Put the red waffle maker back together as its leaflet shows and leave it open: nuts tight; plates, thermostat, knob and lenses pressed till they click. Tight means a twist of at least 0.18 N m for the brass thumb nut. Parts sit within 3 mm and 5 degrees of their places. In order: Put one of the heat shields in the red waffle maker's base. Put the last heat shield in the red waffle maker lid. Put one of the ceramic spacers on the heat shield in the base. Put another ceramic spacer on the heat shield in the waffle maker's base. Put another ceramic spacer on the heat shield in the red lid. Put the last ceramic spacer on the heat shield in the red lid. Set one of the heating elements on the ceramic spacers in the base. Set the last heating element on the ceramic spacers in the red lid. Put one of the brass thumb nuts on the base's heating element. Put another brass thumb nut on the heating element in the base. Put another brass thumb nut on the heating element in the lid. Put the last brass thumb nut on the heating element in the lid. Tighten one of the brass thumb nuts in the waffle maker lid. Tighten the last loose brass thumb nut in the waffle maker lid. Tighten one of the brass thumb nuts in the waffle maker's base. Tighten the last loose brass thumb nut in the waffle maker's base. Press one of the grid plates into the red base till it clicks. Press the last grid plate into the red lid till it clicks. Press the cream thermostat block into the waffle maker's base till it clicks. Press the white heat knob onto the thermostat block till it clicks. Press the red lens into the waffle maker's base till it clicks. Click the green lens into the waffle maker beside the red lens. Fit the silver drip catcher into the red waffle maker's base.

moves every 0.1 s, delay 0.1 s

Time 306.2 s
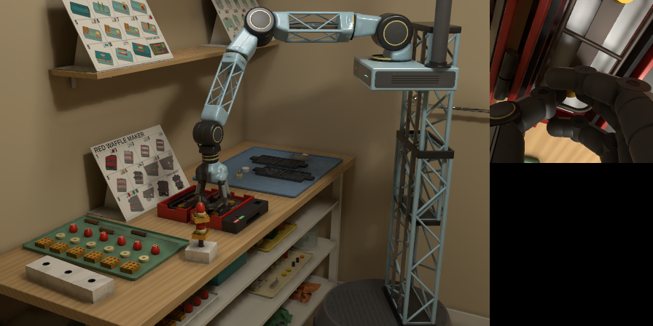C517 R469693735506600499599494488009t500483676i530484652m500515678r470484651e511538796

R500505500500535500500e501495495
R501505501500544500500e501493492
R501505501500548500500e501492488
R500505500500549500500
R501505500501550500500
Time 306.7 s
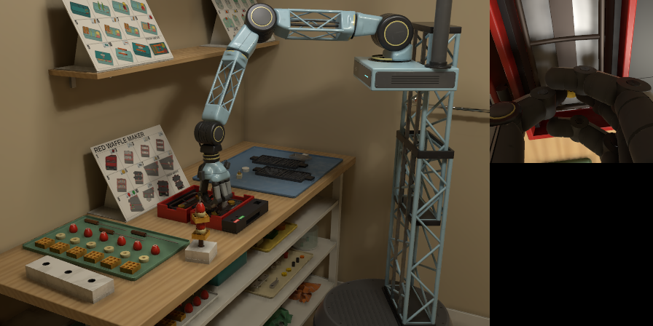C517 R470693735504600495569494428009t500483675i530484652m500515677r470484651e512532792

R500505500501551500500
R500505500501551500500
R500505501500551500500
R500505501500552500500
R500505501500552500500
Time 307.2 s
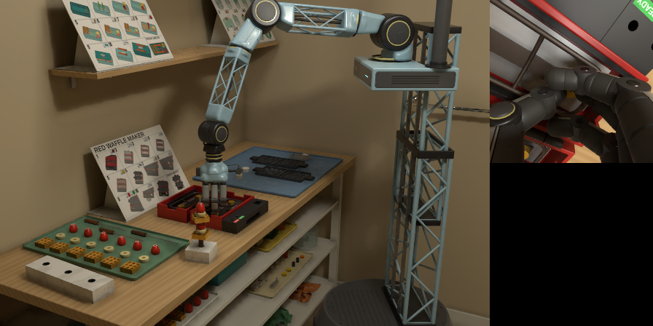C517 R470693735499600494487493401009t500482676i530484652m500515677r470484651e514525778

R500505500501552500500
R500505501501551500500
R500505501501551500500
R500505501501552500500
R500505501501552500500
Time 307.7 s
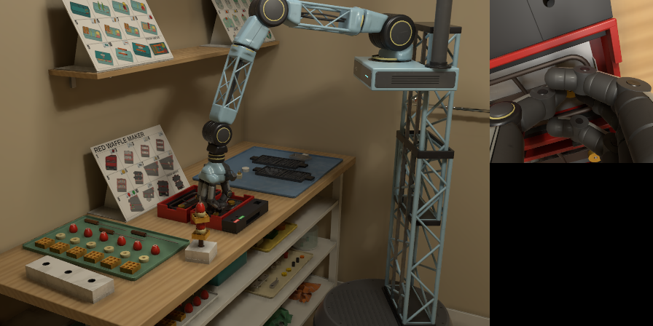C517 R470693735495600496414494449009t500482676i530484652m500515677r470484651e520522761

R500505501501552500500
R500505501501551500500
R500505501501551501500
R500505501501552501500
R500505501501552500500
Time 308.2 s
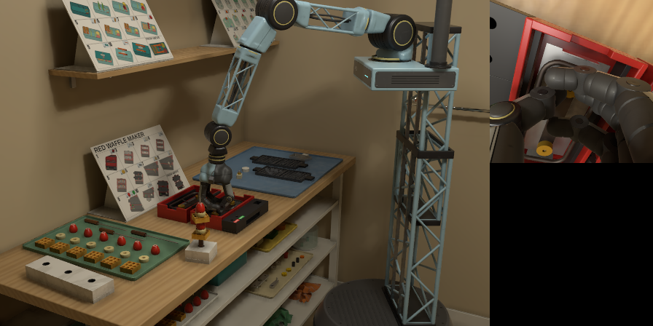C517 R470693735494600502407494536009t500482676i530484652m500514677r470484651e526523745

R500505501500552500500
R500504501500551500500
R500504501501551500500
R499505501501552500500
R500505500501552501500
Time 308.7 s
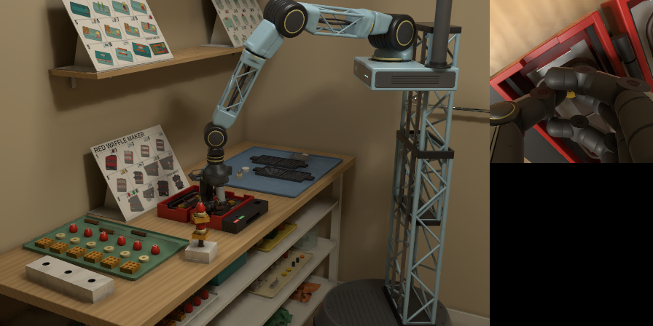C517 R470693735499600505470494595009t500482676i530484652m500514677r470484651e533528733

R500505501500552501500
R499505501500551500500
R499504501500551500500
R500500501501539500500
R500493501500520500500
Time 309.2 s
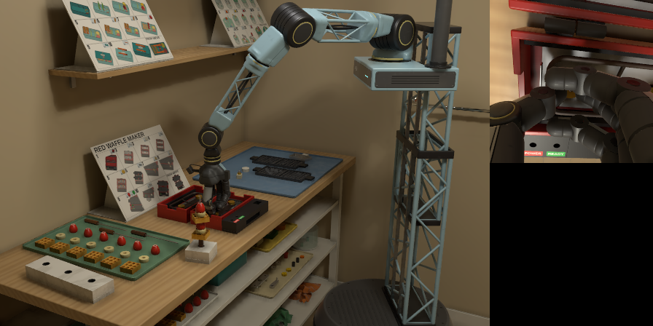C517 R470693735503600505556494583009t500482676i530484652m500515678r470484651e538533726

R500491501
hold
hold
R500500500
hold
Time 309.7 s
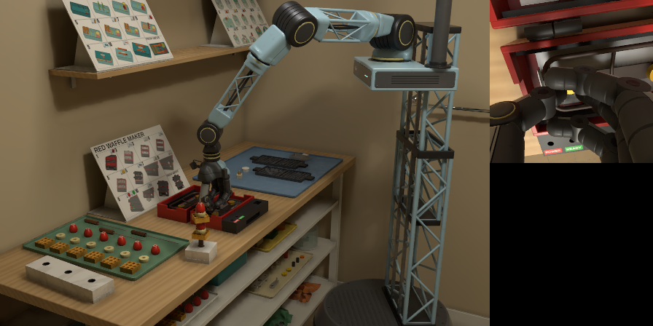C517 R470691735504600504563494577009t500483676i530484652m500515678r470484651e538531726

R500499500500493500500
R500500500500481500500
R500501499500467500500
R501501500500456500500
R501500500500451500500
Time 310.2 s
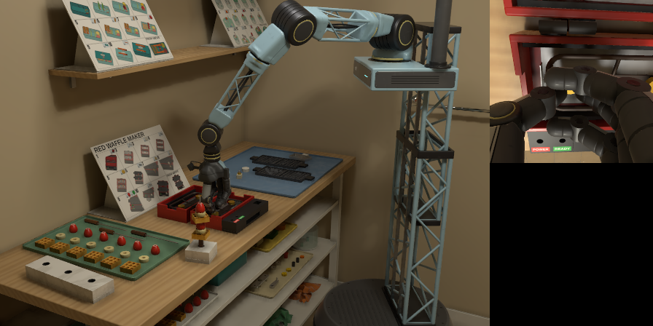C517 R470691735502600505535494594009t500483676i530484652m500515678r470484651e536529728

R501499500500449500500
R500500501500449500500
R500500501500449500500
R500500501500449500500
R501500501500449500500
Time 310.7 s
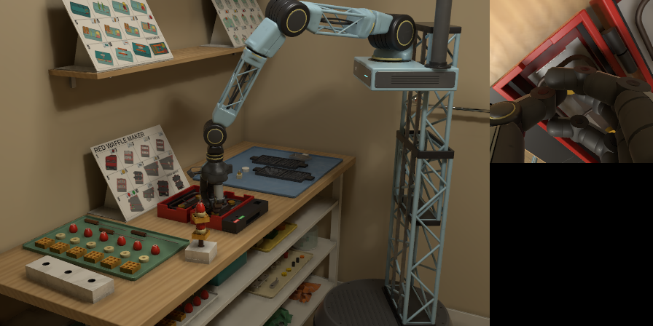C517 R470691735497600505448494585009t500483676i530484652m500515678r470484651e531523738

R500500500499449500500
R500499500499450499500
R500500501500450499500
R500500501500449500500
R501500500499449500500
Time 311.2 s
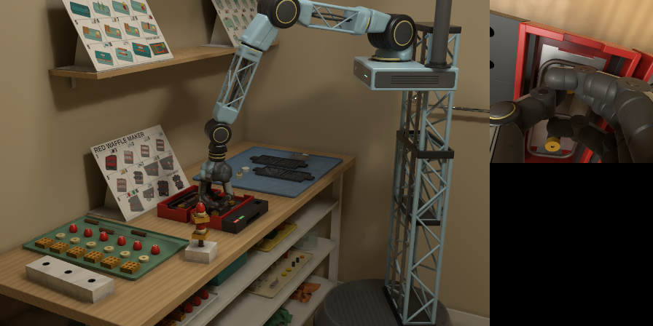C517 R470691735494600501401494511009t500483676i530484652m500515678r470484651e524520751

R500500501499449500500
R500500501500450499500
R500500501500450499500
R500500500499449499500
R500500501499449500500
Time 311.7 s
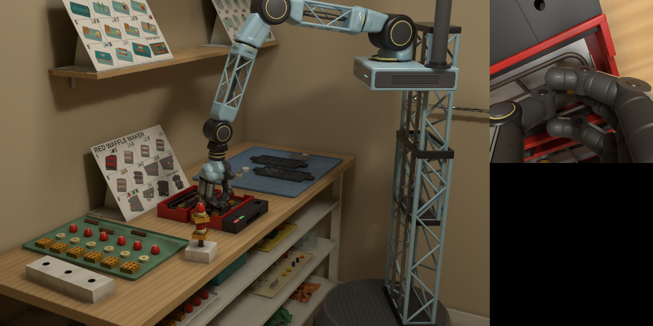C517 R470691735496600496430494429009t500483676i530484652m500515678r470484651e518520768

R499502501499462500500
R500505500500482500500
R500508500
R501507499500500500500
R500504500
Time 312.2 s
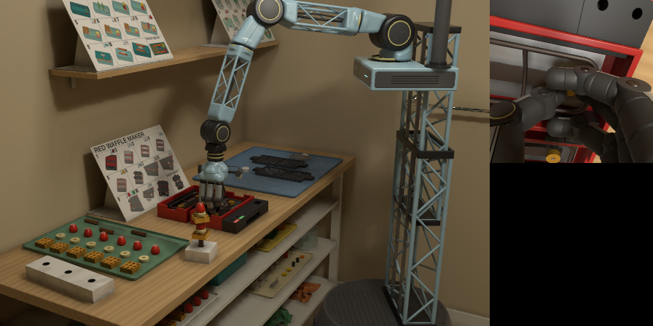C517 R470693735498600495467494406009t500483676i530484652m500515678r470484651e515524774

hold
R501503500
hold
Rm500498500
Rt500524488m500483492
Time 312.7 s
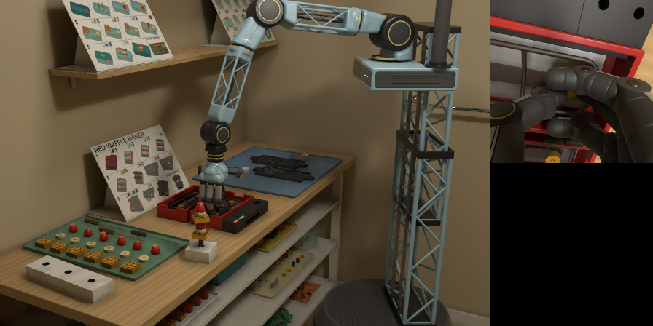C517 R470693735498600494468494406009t500483675i530484652m500515678r470484651e515524774

hold
Rt500520490m500485493
Rt500518491m500484493
Rm500483493
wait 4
R501503500500512499500
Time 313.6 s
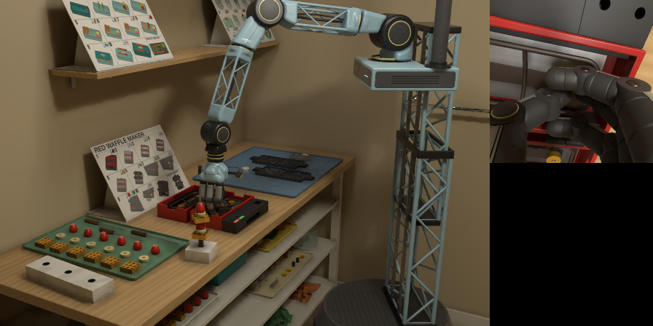C517 R470693735497600494467494406002t500489673i530484652m500514677r470484651e515524775

R502503500500526499500
R502503500500539500500
R502503499501547500500
R502503499501551500500
R502503498501552500500
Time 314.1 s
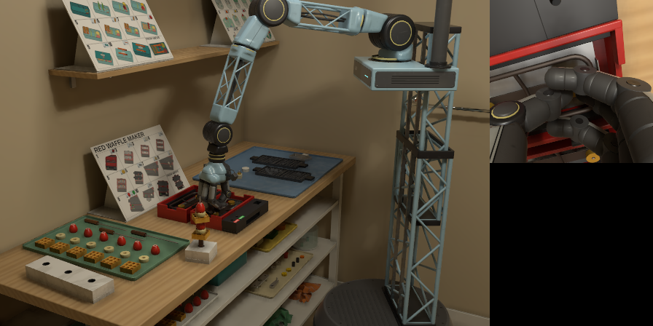C517 R470693735495600496417494445002t500490673i530484652m500515677r470484651e519522763

R501503498500552500500
R501502498500553500500
R500502498500553500500
R500502498501551499500
R500502498500542499500
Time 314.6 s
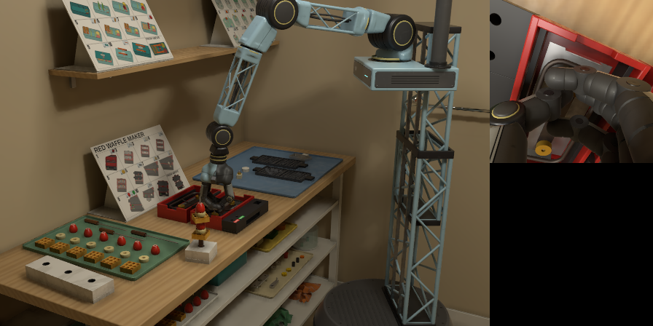C517 R471693735494600502405494532002t500490673i530484652m500516677r470484651e526522747

R499502499500533500500
R499502499500529500500
R499502499500527500500
R499502499500521500500e503505493
R500503500500514500500
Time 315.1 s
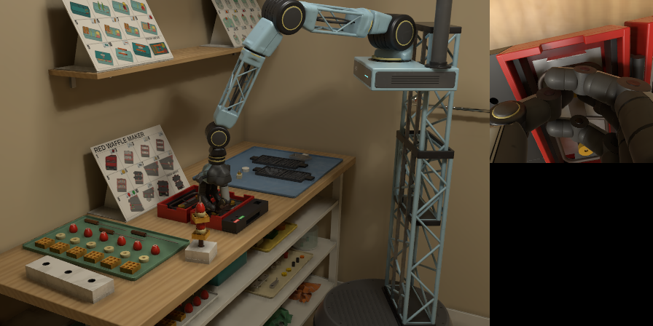C517 R470693734496600504431494572003t500490673i530484652m500517678r470484651e530524739

R500503501500511500500
R500500500500500500500
hold
hold
hold
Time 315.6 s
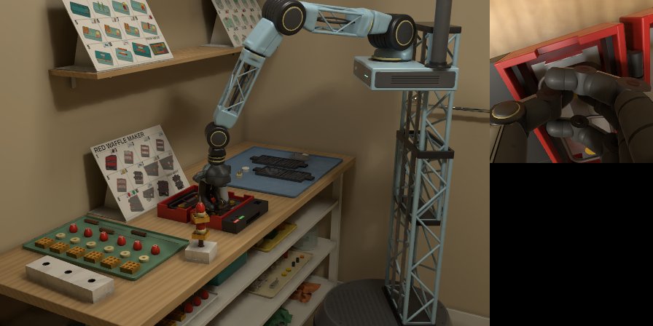C517 R470693734496600505433494574003t500491673i530484652m500517678r470484651e530524739

hold
R500501501500507500500
R500503501500513500500
R500503501500515500500
R501503502500513500500
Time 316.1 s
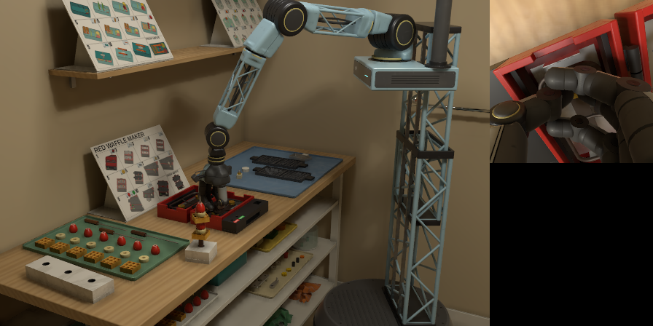C517 R470693734496600505443493582004t500491673i530484652m500517678r470484651e531525737

R501503502500509500500
hold
hold
R501502502t500494503i500525522m500499500r500525522
Rt500492503i500531527m500497500r500531527
